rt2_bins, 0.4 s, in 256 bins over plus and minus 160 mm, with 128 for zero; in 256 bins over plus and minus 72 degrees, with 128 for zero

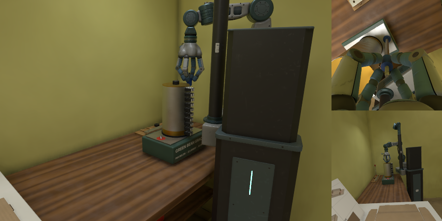R 126 340 340, 0 0 -100, 1 -100 0, 31, tips 0 -25 158, 26 0 158, 0 25 158, -24 0 157. Base. Camera -922 -41 478, 87 42 -26, 43 -90 0

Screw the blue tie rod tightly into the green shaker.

0 129 128 127 128 128 126 216 128 132 128 123 128 128 128 123 128 132 128 128 128 128 128
